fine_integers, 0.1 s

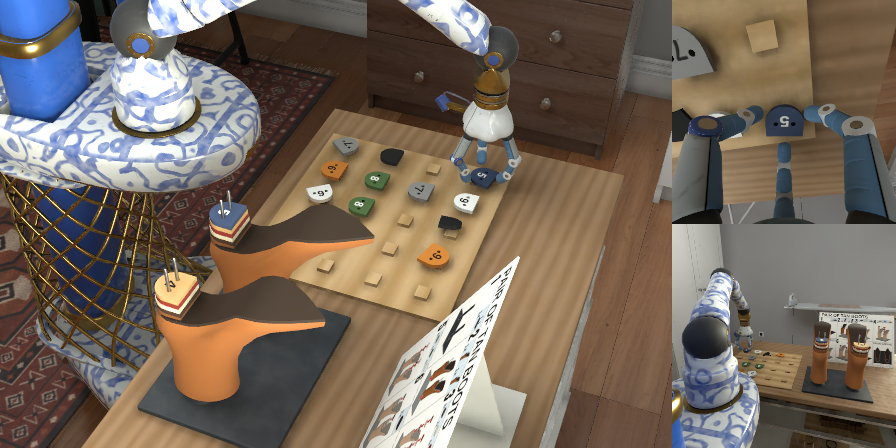R 646 156 37, 0 0 -100, 68 73 0, 54, tips 0 -35 146, 30 17 146, -30 18 147. Base. Camera 882 -1193 1100, -27 70 -66, 94 35 -2
64597,15602,3745,11478,29208,48,5355,0,-3497,14650,2996,1711,14648,-2999,1777,14688,0,0,0

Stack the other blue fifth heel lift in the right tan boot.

64540,15528,2649,11470,29191,72,5339,0,-3504,14647,3002,1721,14642,-3022,1810,14681,0,1,0
